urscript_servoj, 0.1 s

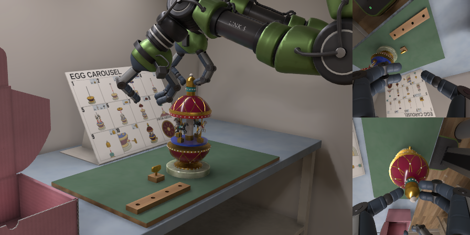R joints -28 11 99 -2 -74 -164, 518 32 258, -11 11 -99, -96 -26 8, 27, tips 0 -22 129, 12 22 131, -12 21 131. L joints 0 -11 119 -24 -70 -117, 487 232 241, 28 -20 -94, 58 82 0, 35, tips 0 27 129, 12 -26 131, -12 -25 130. Torso joints 818. Base. Camera -168 923 422, 62 -75 -22, -77 -64 3
servoj([-0.4886, 0.1977, 1.7314, -0.0270, -1.2955, -2.8636]) # right
rq_move(200) # right
set_thumb([0.000, -0.022, 0.129]) # right
set_index([0.012, 0.022, 0.131]) # right
set_middle([-0.012, 0.021, 0.131]) # right
servoj([-0.0081, -0.1975, 2.0738, -0.4117, -1.2238, -2.0393]) # left
rq_move(185) # left
set_thumb([0.000, 0.027, 0.129]) # left
set_index([0.012, -0.026, 0.131]) # left
set_middle([-0.012, -0.025, 0.130]) # left
set_torso([0.818])
set_base([0.000, 0.000, 0.0000])

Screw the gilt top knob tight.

servoj([-0.4904, 0.1984, 1.7303, -0.0366, -1.2969, -2.8490]) # right
rq_move(219) # right
set_thumb([0.000, -0.019, 0.129]) # right
set_index([0.012, 0.016, 0.130]) # right
set_middle([-0.012, 0.017, 0.131]) # right
rq_move(184) # left
set_index([0.012, -0.025, 0.131]) # left
set_middle([-0.012, -0.025, 0.131]) # left
